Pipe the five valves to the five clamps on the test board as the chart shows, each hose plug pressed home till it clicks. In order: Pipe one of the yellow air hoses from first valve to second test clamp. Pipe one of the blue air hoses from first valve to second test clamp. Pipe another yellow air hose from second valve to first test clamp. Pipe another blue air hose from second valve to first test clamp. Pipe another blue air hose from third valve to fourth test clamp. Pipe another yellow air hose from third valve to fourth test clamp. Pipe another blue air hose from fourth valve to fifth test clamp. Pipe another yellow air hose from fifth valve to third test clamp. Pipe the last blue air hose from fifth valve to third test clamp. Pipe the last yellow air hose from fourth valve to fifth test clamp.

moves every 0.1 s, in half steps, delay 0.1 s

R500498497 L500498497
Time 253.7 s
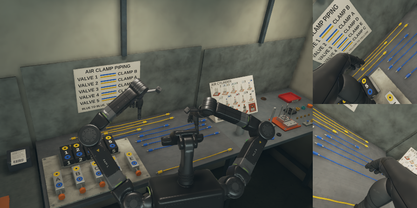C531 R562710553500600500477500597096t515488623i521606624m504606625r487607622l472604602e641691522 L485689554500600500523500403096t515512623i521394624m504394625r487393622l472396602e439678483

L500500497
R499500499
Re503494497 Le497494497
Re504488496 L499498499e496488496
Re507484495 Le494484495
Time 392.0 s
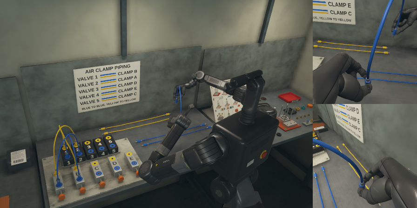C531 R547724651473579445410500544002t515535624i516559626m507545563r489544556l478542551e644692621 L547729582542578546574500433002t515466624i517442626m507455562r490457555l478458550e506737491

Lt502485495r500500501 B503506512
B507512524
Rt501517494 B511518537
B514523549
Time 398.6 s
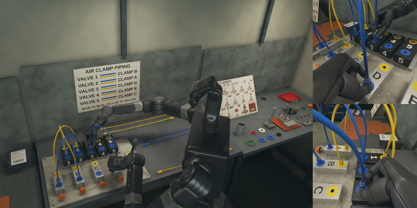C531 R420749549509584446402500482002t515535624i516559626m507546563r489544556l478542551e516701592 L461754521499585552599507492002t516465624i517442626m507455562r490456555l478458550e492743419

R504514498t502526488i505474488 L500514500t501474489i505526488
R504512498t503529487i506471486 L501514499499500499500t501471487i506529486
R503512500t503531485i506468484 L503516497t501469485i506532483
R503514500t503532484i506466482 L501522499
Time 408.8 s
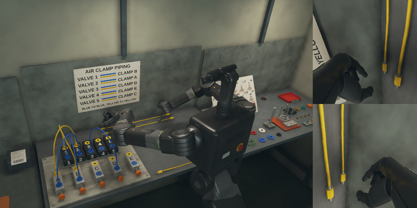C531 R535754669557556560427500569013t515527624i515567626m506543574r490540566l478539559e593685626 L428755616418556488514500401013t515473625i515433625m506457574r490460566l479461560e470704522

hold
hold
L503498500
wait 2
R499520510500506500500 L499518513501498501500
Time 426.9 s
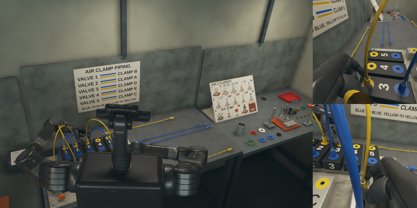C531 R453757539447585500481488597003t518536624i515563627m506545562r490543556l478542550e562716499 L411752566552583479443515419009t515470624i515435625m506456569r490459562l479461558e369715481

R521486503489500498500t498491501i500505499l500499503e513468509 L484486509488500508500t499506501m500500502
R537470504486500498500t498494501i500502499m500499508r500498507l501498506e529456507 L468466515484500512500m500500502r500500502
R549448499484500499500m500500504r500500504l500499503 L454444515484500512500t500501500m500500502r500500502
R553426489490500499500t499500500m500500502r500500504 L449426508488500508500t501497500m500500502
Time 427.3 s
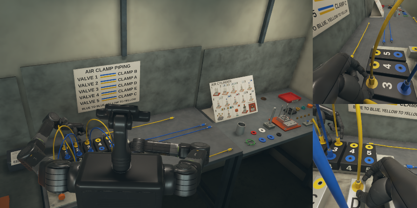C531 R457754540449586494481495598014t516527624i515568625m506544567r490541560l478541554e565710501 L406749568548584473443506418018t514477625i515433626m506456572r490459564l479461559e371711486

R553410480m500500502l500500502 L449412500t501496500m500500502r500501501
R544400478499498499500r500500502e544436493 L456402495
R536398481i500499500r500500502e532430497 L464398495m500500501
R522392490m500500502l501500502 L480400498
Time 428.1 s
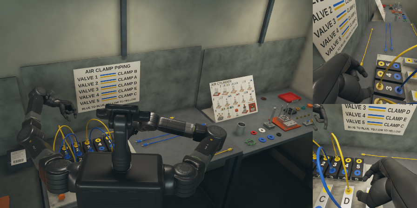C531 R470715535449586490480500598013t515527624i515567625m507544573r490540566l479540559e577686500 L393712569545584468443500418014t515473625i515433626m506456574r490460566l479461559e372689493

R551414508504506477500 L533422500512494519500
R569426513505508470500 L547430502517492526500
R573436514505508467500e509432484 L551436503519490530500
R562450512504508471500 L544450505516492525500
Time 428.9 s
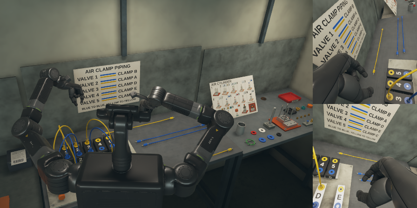C531 R490689540476597497488500599013t515527624i515567625m507544574r490540566l478539560e579663496 L404689572523596486450500414014t515473625i515433626m506456574r490460566l479461559e369679491

hold
hold
hold
hold
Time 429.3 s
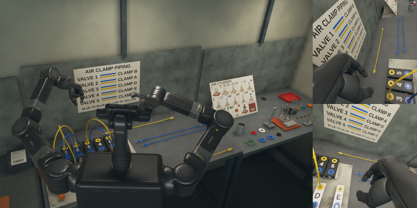C531 R490689540476597497488500599013t515527624i515567625m507544574r490540566l478539560e579663496 L404689572523596486450500414014t515473625i515433626m506456574r490460566l479461559e369679491

B500497502
B500491506
B501483510
R510498498500500500500 B501477514
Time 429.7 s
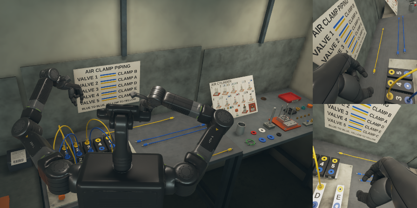C531 R490689540476597497487500599013t515527624i515567625m507544574r490540566l478539560e580663497 L404689571523596487451500413014t515473625i515433626m506456574r490460566l479461559e370679490

B502471517
B502464521
B502458525
B503454528
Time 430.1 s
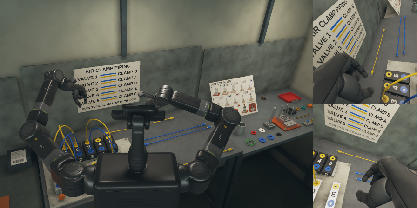C531 R498689542477597495481500598013t515527624i515567625m507544574r490540566l478539560e589663503 L411689568524596488456500410014t515473625i515433626m506456574r490460566l479461559e380679486

B503449530
B504444533
B504442535
B504438538
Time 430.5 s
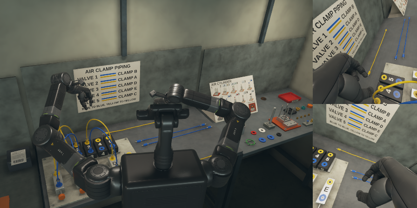C531 R510689545477597493472500596013t515527624i515567625m507544574r490540566l478539560e603663515 L420689562525596490464500407014t515473625i515433626m506456574r490460566l479461559e397679478

B505435539
B505433541
B505432541
B505431541
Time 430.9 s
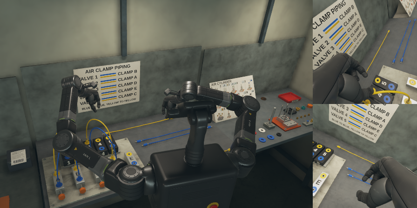C531 R524689551478597490461500592013t515527624i515567625m507544574r490540566l478539560e619663532 L433689557526596493476500403014t515473625i515433626m506456574r490460566l479461559e419679471

B505431541
B505432541
B505434540
B504437538
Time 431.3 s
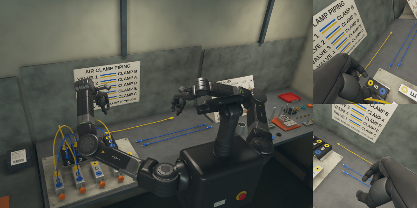C531 R538689559479597488449500586013t515527624i515567625m507544574r490540566l478539560e635663552 L447689554526596497488500401014t515473625i515433626m506456574r490460566l479461559e444679466

B504439536
B504442535
B504447533
B503451529
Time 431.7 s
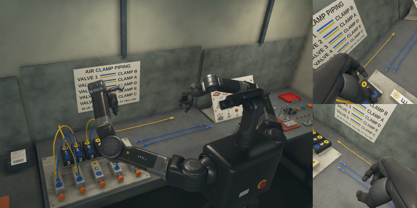C531 R549689567481597486440500580013t515527624i515567625m507544574r490540566l478539560e647663571 L459689552526596499499500400014t515473625i515433626m506456574r490460566l479461559e466679465

B503456526
B502461523
B502467520
B501473516
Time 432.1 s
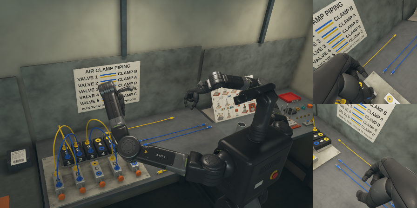C531 R557689574482597484434500575013t515527624i515567625m507544574r490540566l478539560e654663586 L468689552526596501507500400014t515473625i515433626m506456574r490460566l479461559e483679465

B501480512
B501487508
B500494504
R497498495
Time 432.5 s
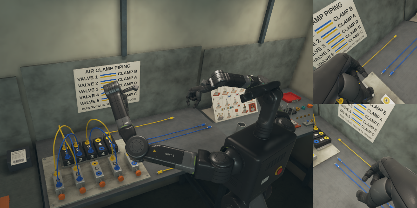C531 R560689577482597483432500573013t515527624i515567625m507544574r490540566l478539560e657663594 L472689552526597502510500401014t515473625i515433626m506456574r490460566l479461559e490679466

hold
hold
hold
hold
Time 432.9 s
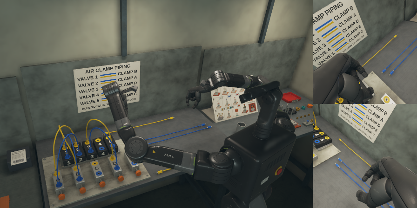C531 R559689576483597484432500573013t515527624i515567625m507544574r490540566l478539560e657663594 L471689551526596502510500401014t515473625i515433626m506456574r490460566l479461559e491679466

hold
hold
hold
R510506509505502494500 L509504505499498507500
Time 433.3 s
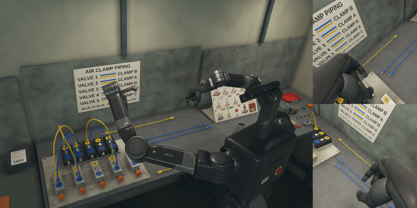C531 R559689577483597484432500573013t515527624i515567625m507544574r490540566l478539560e657663594 L471689552526596502510500401014t515473625i515433626m506456574r490460566l479461559e491679466

R521514524509504487500 L516512512497496516500
R533522541515506481500 L525524523494494524500
R543530551520506475500 L530530529492492530500
R546536557523508472500 L534534533491490535500
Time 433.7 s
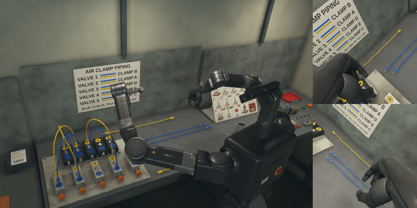C531 R564693583493599492434502575013t515527624i515567625m507544574r490540566l478539560e658663594 L474693555514599500514498401014t515473625i515433626m506456574r490460566l479461559e491680465

R546536557521508471500 L534532533491490535500
R543536557521508471500 L534534531491492535500
R543538557524508470500e499496499 L534534531492492536500
R544538556524508470500e499496499 L533536532492490536500
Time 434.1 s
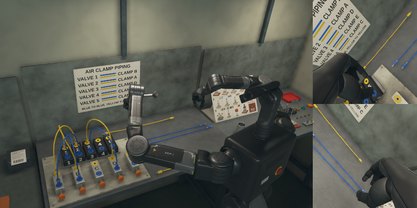C531 R574701596514599507439503579013t515527624i515567625m507544574r490540566l478539560e659663594 L480701562489599493521496402014t515473625i515433626m506456574r490460566l479461559e491681468

R544536556524508470500e497500500 L533536532491490535500
R544536558523508472500e494504500 L533536532491492535500
R543538557521508471500e496506502 L531536531491492535500
R543538554521508471500e493508502 L531538531491490535500
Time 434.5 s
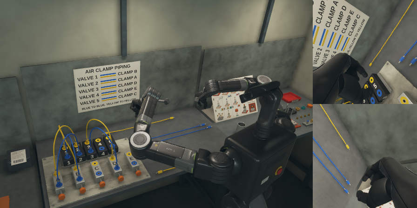C531 R584709608535591520445503583013t515527624i515567625m507544574r490540566l478539560e659663594 L485708568465593486528496404014t515473625i515433626m506456574r490460566l479461559e494681476

R540540552521508473500e490510502 L531538531492490536500
R541546550521508473500 L534548533492492536500
R540554549520506475500 L533558535491492535500
R540568549516506476500 L530572532490492532500
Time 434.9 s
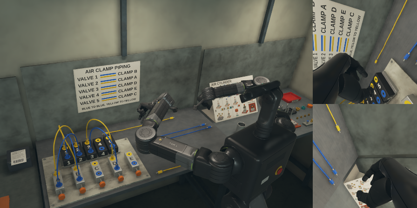C531 R593718620554579530450501587013t515527624i515567625m507544574r490540566l478539560e657665594 L491718575444580478535499406014t515473625i515433626m506456574r490460566l479461559e499683487

R540580549514506478500 L527584530490492529500e544534561
R535588545512506481500 L525590525490494523500e544536553
R533592541510504482500 L523592523491496519500
R530594538509504484500e477546501 L521594521492496517500
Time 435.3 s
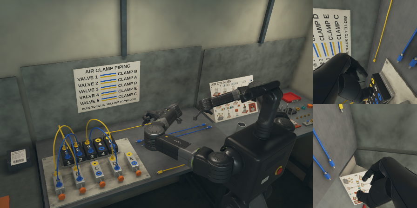C531 R602735631567566534454501589013t515527624i515567625m507544574r490540566l478539560e655673596 L496735581432566469540499409014t515473625i515433626m506456574r490460566l479461559e508690500

R530590535511504485500 L520592520494496516500
R524572530508502488500 L517574517495496514500
R520552520505502491500 L512554511496498510500
R510524509 L507524504
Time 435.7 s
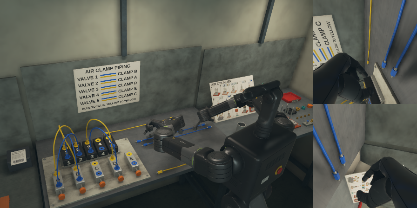C531 R608752638574557535456501590013t515527624i515567625m507544574r490540566l478539560e651683596 L500752586426557464544500410014t515473625i515433626m506456574r490460566l479461559e519700509

hold
hold
hold
hold
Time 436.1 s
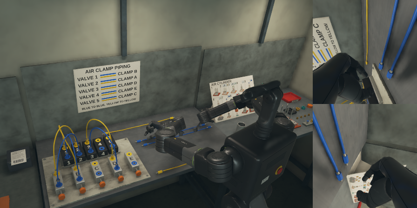C531 R609755639575556535457500590013t515527624i515567625m507544574r490540566l478539560e651685596 L500754586425556464543500410014t515473625i515433626m506456574r490460566l479461559e522702510

hold
hold
R498496496 L497500497
L496500496
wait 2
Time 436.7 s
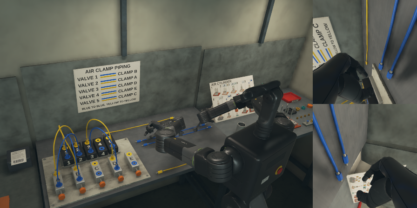C531 R609754639575556535457500590013t515527624i515567625m507544574r490540566l478539560e651685596 L500755586425556464543500410014t515473625i515433626m506456574r490460566l479461559e522702510

hold
R494520497503500500500 L500520497501498501500
R491544498 L499544499
R490556499503500500500e471534493 L499558501501498501500
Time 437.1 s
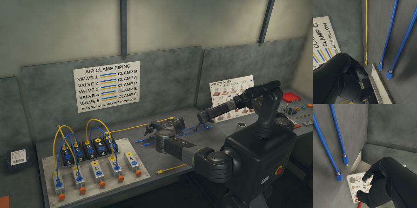C531 R608756639575556536457500590013t515527624i515567625m507544574r490540566l478539560e650686595 L499756586425556464544500410014t515473625i515433626m506456574r490460566l479461559e522703510

R492554500501500501500e474532493 L499554501501498501500
R494548497e480530493 L501546499503498500500
R498538496 L500538497
R500526494 L500528497
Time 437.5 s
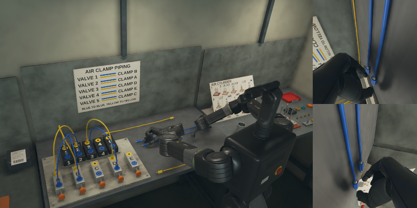C531 R607768639575556536457499590013t515527624i515567625m507544574r490540566l478539560e645693594 L499768587426556463545501411014t515473625i515433626m506456574r490460566l479461559e527710511

R500518497 L501522496
R500510497 Lt501499500
L500510497
Lt503500499i501501499
